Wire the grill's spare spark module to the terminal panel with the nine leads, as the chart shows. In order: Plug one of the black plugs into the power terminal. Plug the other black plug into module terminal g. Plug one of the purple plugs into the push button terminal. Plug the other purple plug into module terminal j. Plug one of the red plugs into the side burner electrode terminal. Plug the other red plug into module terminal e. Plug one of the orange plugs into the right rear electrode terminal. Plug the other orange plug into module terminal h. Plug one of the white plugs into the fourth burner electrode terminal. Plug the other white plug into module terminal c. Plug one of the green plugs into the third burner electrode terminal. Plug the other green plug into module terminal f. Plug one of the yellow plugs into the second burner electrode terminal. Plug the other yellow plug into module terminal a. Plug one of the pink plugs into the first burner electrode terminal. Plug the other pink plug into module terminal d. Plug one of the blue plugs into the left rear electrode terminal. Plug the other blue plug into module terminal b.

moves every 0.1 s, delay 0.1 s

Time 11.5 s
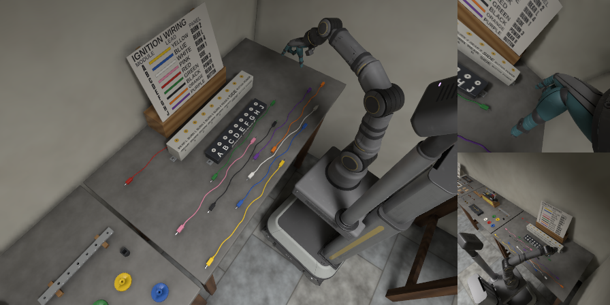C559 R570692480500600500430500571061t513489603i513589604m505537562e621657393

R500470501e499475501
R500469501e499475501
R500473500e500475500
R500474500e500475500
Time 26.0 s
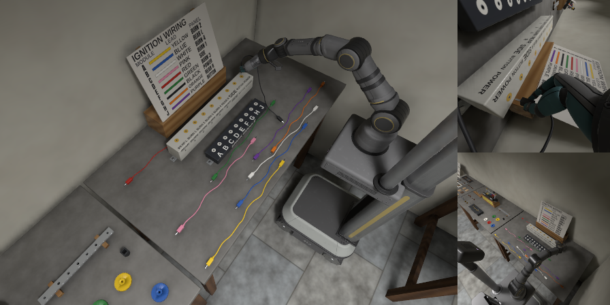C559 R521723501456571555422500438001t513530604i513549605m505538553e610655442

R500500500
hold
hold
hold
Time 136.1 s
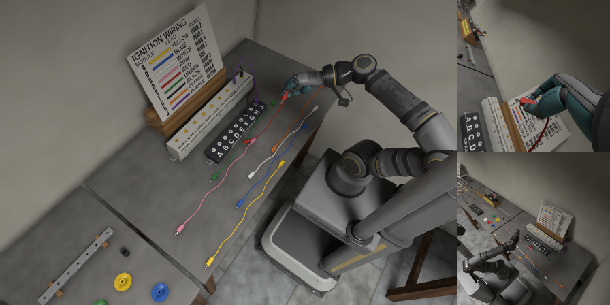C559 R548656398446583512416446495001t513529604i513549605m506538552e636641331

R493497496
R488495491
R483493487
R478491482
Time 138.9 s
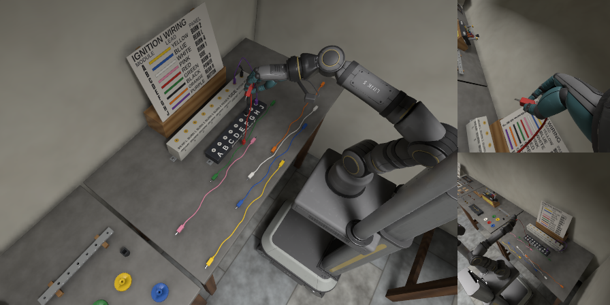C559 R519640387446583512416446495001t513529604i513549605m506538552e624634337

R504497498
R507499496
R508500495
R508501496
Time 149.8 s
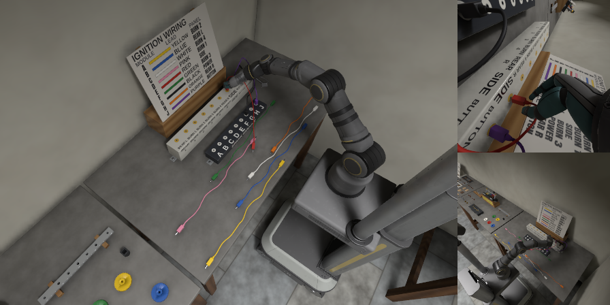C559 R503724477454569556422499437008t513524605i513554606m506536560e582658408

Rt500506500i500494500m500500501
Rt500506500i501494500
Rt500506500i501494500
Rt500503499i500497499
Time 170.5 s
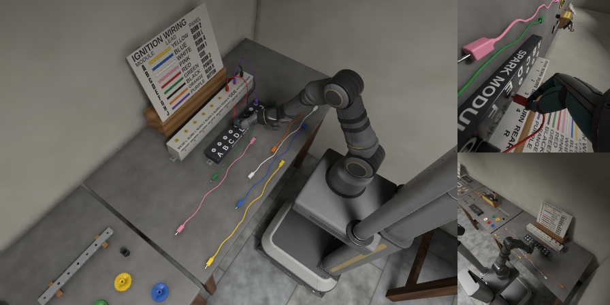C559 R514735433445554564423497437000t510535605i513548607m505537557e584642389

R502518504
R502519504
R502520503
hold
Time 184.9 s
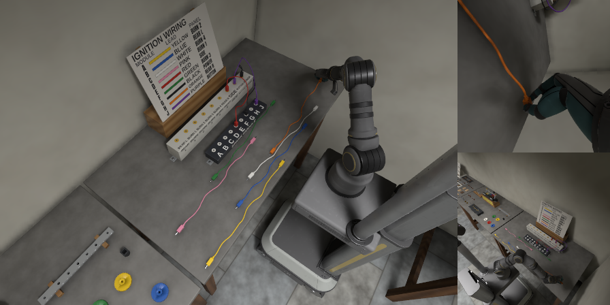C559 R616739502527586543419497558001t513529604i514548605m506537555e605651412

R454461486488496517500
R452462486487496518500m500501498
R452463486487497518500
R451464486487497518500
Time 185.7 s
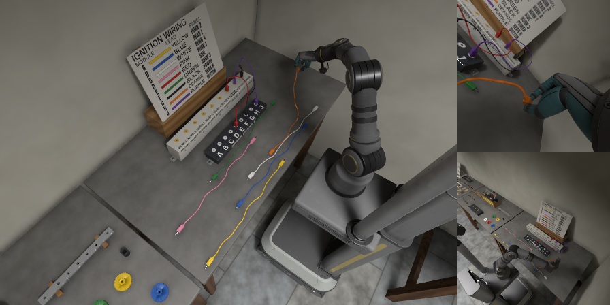C559 R581712491484598514419479555002t513529604i514548605m506538552e602642401

R451466486486497518500
R449471487486497517500
R446478488484497514500
R443486490482497511500
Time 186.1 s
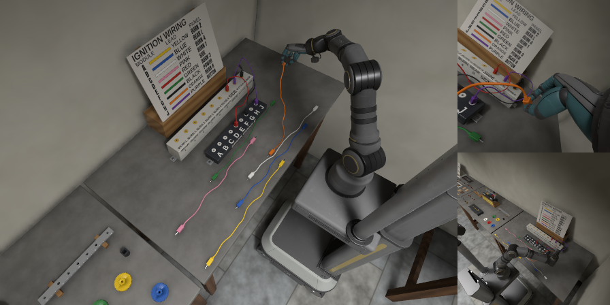C559 R562700485463593496422472556002t513529604i514548605m506538552e601641400

R441493491481497508500
R439500491480497507500
R437504491479497506500
R437506492478497505500
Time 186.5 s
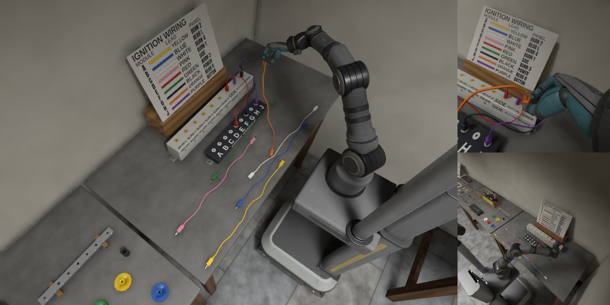C559 R540697481455585472423478559002t513529604i514548605m506538552e595646404

R437506492478497504500
R437506492478497505500
R439508491479498505500
R443511491481498505500
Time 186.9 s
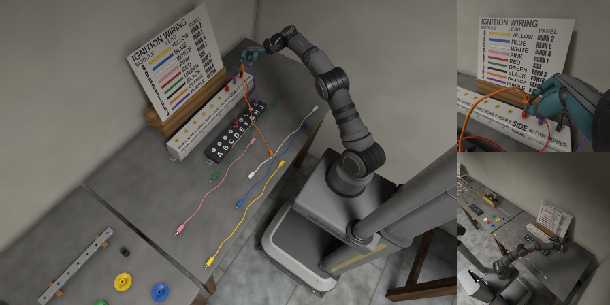C559 R517699477453571448421491560002t513529604i514548605m506538552e587660412

R452517490485498504500t504522491
R462524488489499503500
R473531488493500502500
R481536488
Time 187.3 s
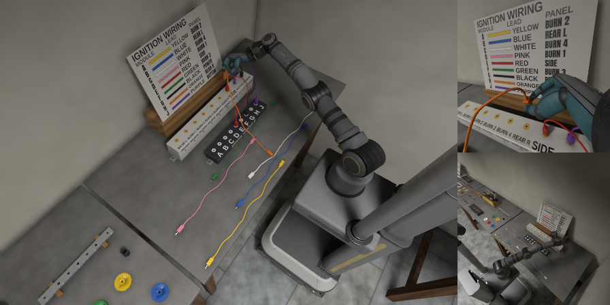C559 R500706472452559435419499559002t513529604i514548605m506538552e582681419

R489538490499500501500
R493535491
R496527494
R497518496
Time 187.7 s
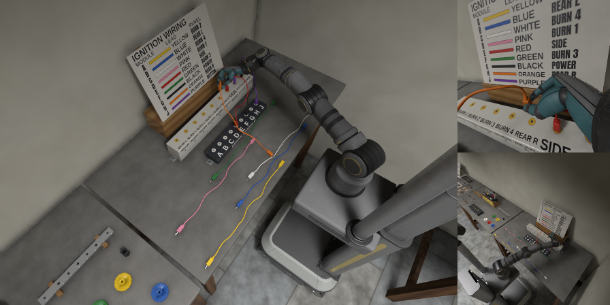C559 R496719468451557434420500559002t513529604i514548605m506538552e579684418

R499510499
R500505500
hold
hold
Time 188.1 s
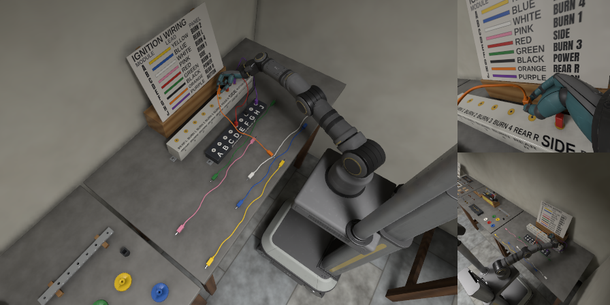C559 R495723468451557434420499559002t513529604i514548605m506538552e578685417

Rt505522490
hold
hold
hold
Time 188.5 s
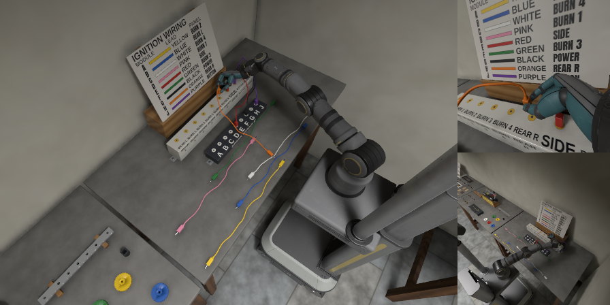C559 R495723468451557434420500559001t514529604i514548605m506538552e578685417

R501499500
hold
hold
hold
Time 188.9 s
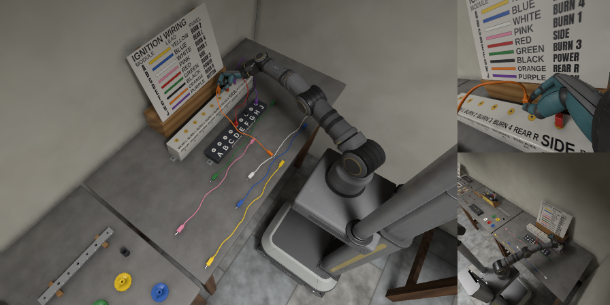C559 R495723468451557434420499559001t515529604i514548605m506538552e578685417

Rt501521491
hold
hold
R501503500504500503500
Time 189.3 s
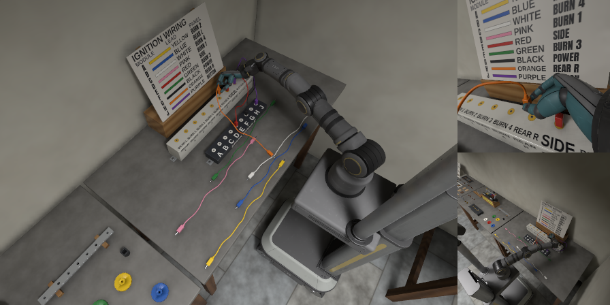C559 R495723468451557434420499559001t515529604i514548605m506538552e578685417

R501507499507500506500
R501507499
R500506499503500503500
R500504500
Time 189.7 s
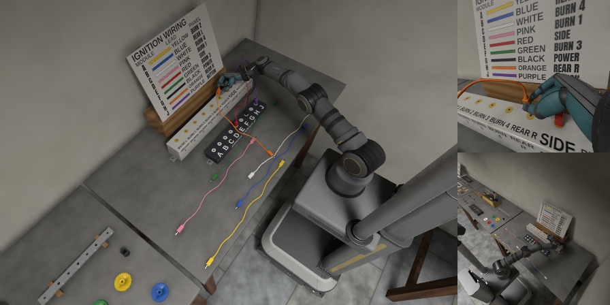C559 R495725468448558438420492559001t515529604i514548605m506538552e578682417

R500505500
R501505500
R501506500
R500507500
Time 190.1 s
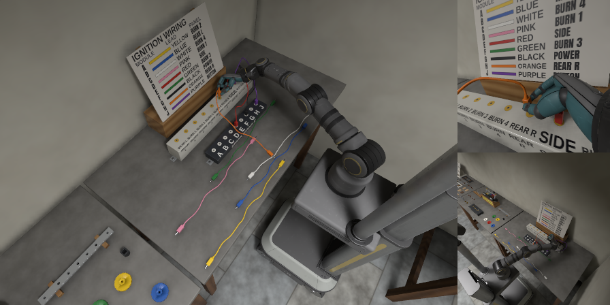C559 R495727468448558438420491559001t515529604i514548605m506538552e578683417

R500507500
R500508500
R500509500
Rt500522491i503478490
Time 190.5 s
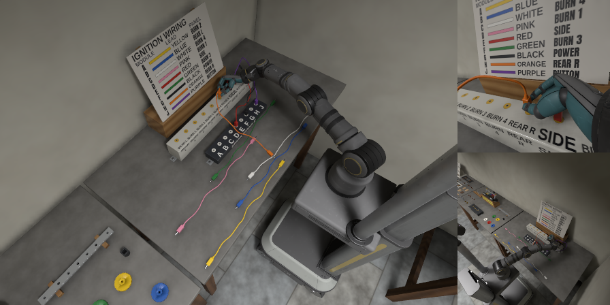C559 R496729468447558438420490559001t516529604i514548605m506538552e578684417

hold
R500505499
Rt500522491i503477489
hold
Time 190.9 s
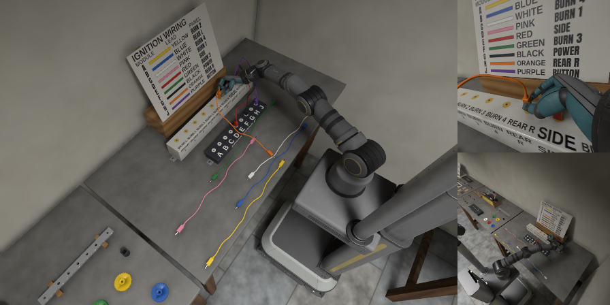C559 R496730468447559438420490559001t516530604i515549605m506538552e578685417

hold
R500502499t499516494i502483493m500499502
R500500500t498503499i500496498m500499506
R501499500t497495500i499505500
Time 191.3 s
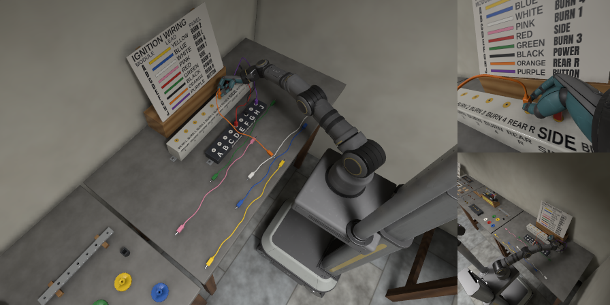C559 R496729468448559438420490559001t515530604i513549605m506537553e578685417

R501498500t498494500i500506500m499500507
R500494499t498494500i500506500
R499489498t499497500i500503500m500499503
R499487497i500501500m500500502
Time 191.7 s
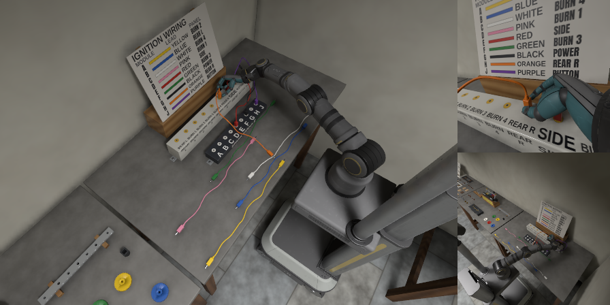C559 R496729468448558438420491559009t513524604i513555605m505537561e578684417

R499488497
R500492498
R500496500i499499500
hold
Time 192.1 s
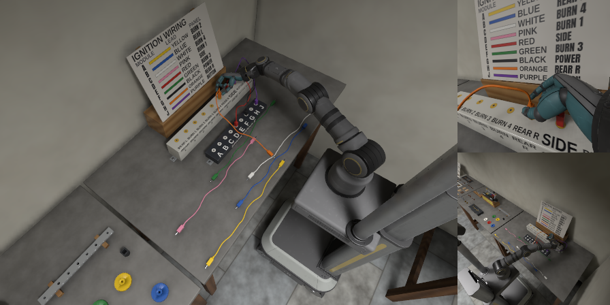C559 R495725467448558438420491559011t512523604i513556605m505537562e578680416

Ri500499500
hold
Rt500502500i500498500
Rt500504500i500495500
hold
Rt500503500i500495500
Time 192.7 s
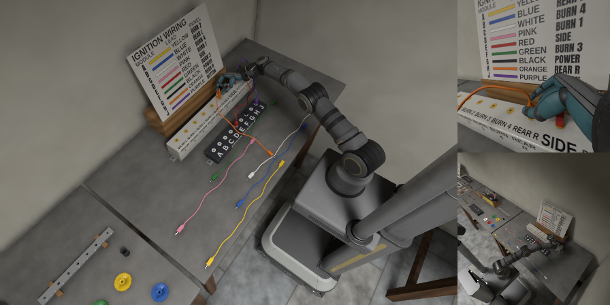C559 R495724467448558438420491559008t513525604i513553605m505537562e578680416

Rt500503500i501495500
Rt500503500i501495500
Rt500503501i501495500
Rt500503501i500499500
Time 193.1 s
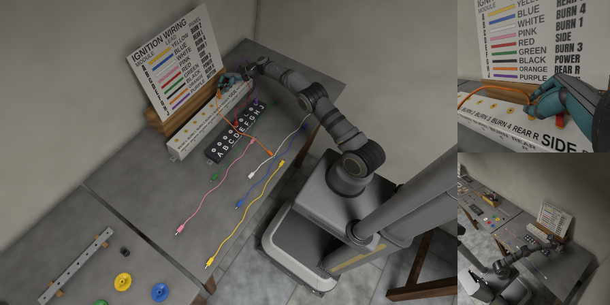C559 R495724467448558438420491559001t513528604i514548606m505537562e578680416

Rt500504500
Rt500504500
Rt500505498i501493498m500500499
Rt501508497i502489497m500500497
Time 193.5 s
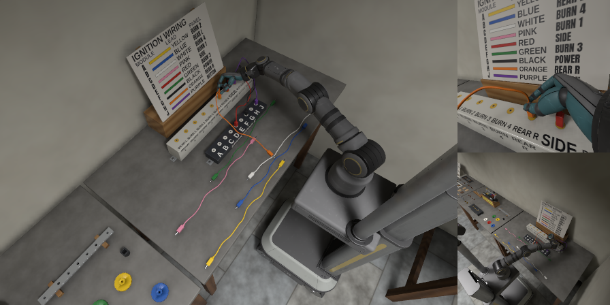C559 R495724467448558438420491559000t513531605i514548606m505537562e578680416

R500500500
R500503500i501490496m500500497
R499505500t500509497i501490496m500500497
R499508500
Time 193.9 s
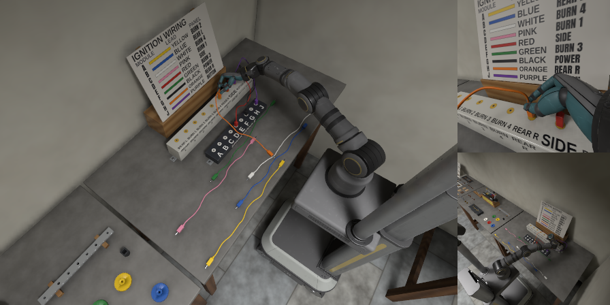C559 R495724467448558438420491559000t513531605i514545606m505537559e578680416

R500511500t500511496i502488496m500500497
R500513500t500513496i502487495
R500515500t500514495i503485494m500500498
R500516501t500515494i503483493m500500498
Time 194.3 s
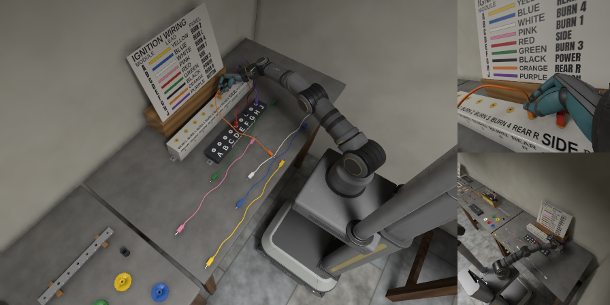C559 R495726467447558438420490559000t515532604i514546606m505537556e578682416

R500516501t498516494i500482492m500500498
R500514501
R501514501m500501498
hold
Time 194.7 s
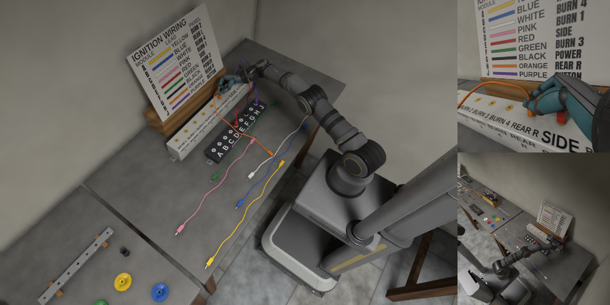C559 R495727467447558438420490559000t518534604i516546606m505537554e578683417

R501513501
R501507501
R500500501
R500496501
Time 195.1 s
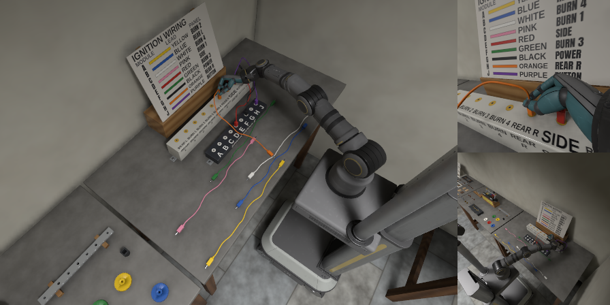C559 R495727467447558438420489559000t518535604i516546606m505538552e578683417

R501493501
R501494501
hold
R501496501
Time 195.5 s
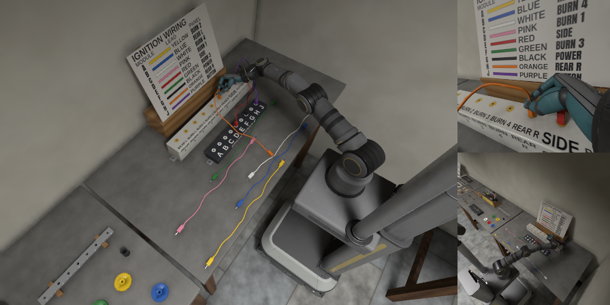C559 R495726467448558438420491559000t514534604i515545606m505538552e577681416

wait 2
Rt501512495i502485494m500500501
Rt500502498i500497498m500499504
Rt499490500i499510500m500498507
Rt499486501i499514500m500499508
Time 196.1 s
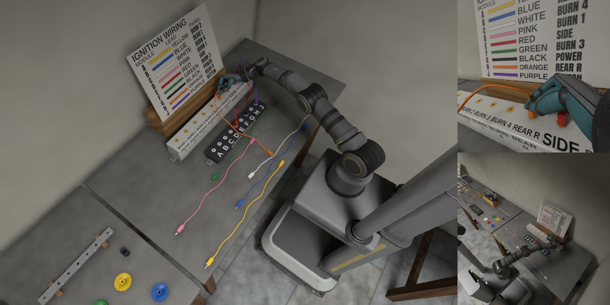C559 R495726467448558438420491559000t513533604i514545606m505538554e577681416

Rt500486501i499515500m500500506
Rt500492500i499508500
Rt500497500i500503500
hold
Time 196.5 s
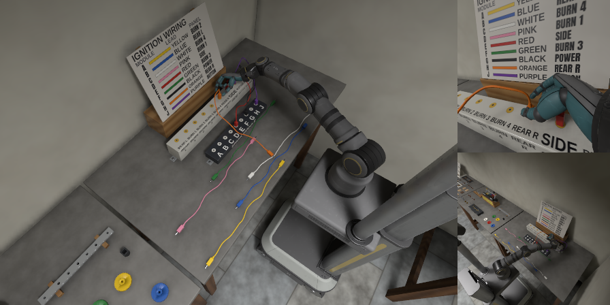C559 R495725467448558438420491559016t513519605i513559605m505537562e578681416

R501499500
R502497502t500501500
R504493505
R507489509
R511482513
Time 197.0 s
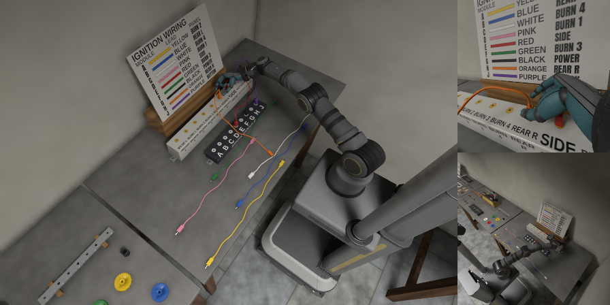C559 R496724468448558438420491559016t513519605i513560606m505537562e578681416

R515472517
R518464517500499500500
R520460513501498500500
R521464503502495500500
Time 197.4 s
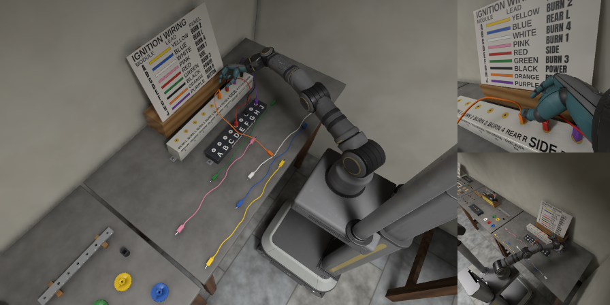C559 R500716473448559438420491559016t513520605i513560606m505537562e581682419

R522470491503491499500
R524480478504486499500
R525489467505482499500
R526496459505480499500e504461485
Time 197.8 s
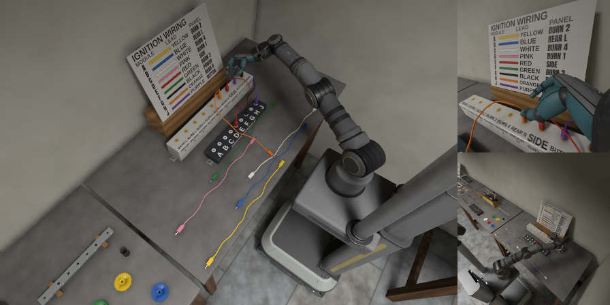C559 R509704471455561435414490550016t513520605i513560606m505537562e584675418

R526498454506479499500
R526499453506478498500
R526499452506478498500
R526500453506478498500
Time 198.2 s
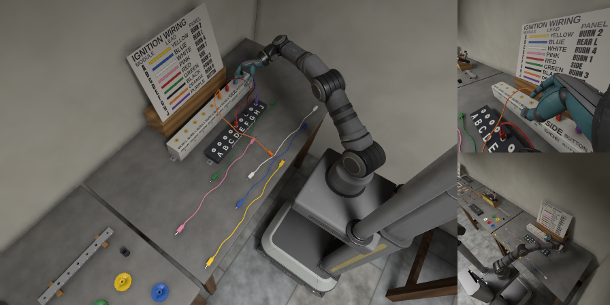C559 R519703456472567431404488527016t513520605i513560606m505537562e585661412

R526499453506478498500
R526501454506478498500
R525504455506478498500
R522511458506478498500
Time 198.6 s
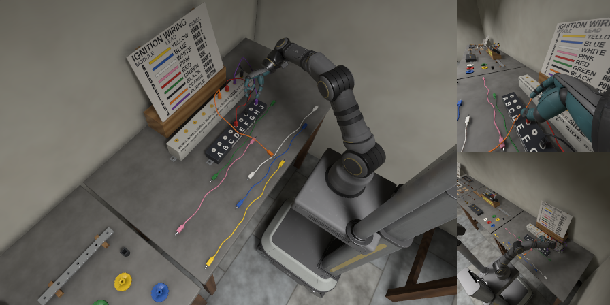C559 R529704439492572432401489500016t513520605i513560606m505537562e586651404

R519520462506478498500
R515529466506478498500
R512537470506478498500
R510542473506479498500
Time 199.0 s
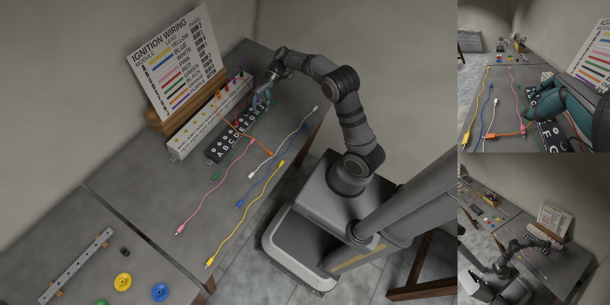C559 R537710425511578438404492473016t513520605i513560606m505537562e586646399

R509545474506479499500
R509544475506480499500
R509544477506482499500
R509541479505485499500
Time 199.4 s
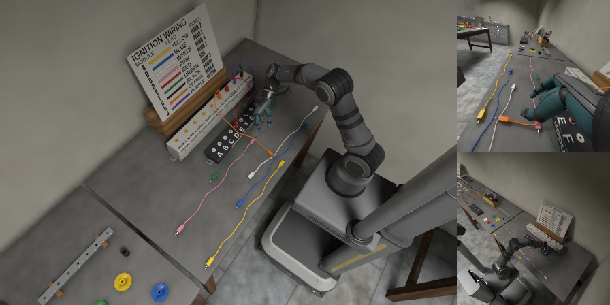C559 R541726416527582449414496448016t513520605i513560606m505537562e581649398

R508536483504489499500
R507528488502493499500e495506502
R505519492
R503511496
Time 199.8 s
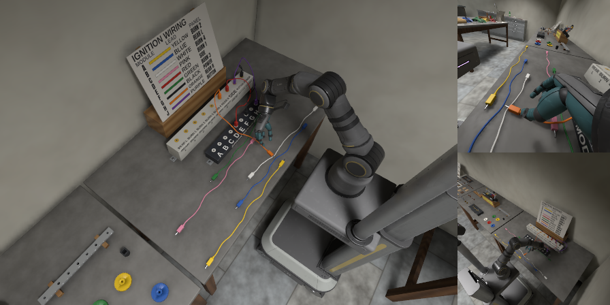C559 R544740409535583458423500436016t513520605i513560606m505537562e577652397

hold
hold
hold
R503504498501499501500
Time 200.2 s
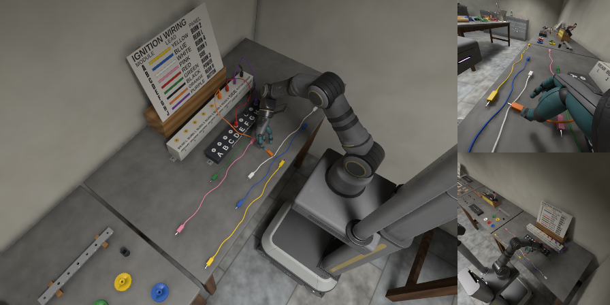C559 R545743408536583458424500435016t513520605i513560606m505537562e577652398

R505509495
R508516492
R509518491500499500500
R508517492
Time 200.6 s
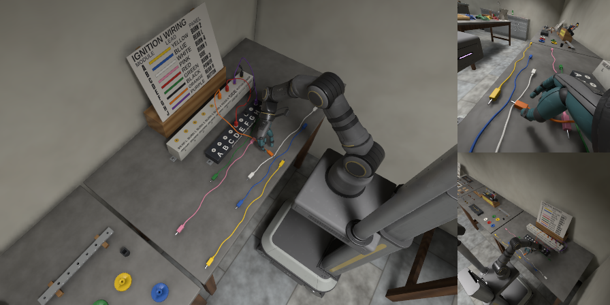C559 R547746406536584459425500434016t513520605i513560606m505537562e577653398

R506513494
R503507496
hold
R500500500
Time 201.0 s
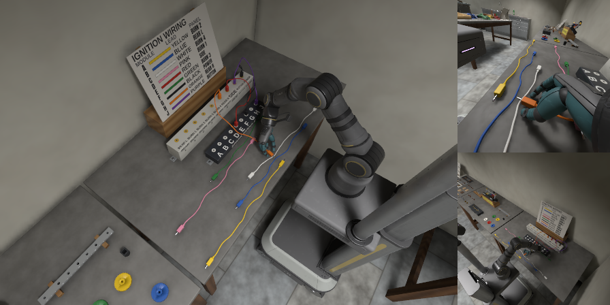C559 R549751404536584459425500434016t513520605i513560606m505537562e576654399

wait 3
Rt500503500i500497500
Rt500505500i500494500
Rt500505500
Rt500505500i500494500
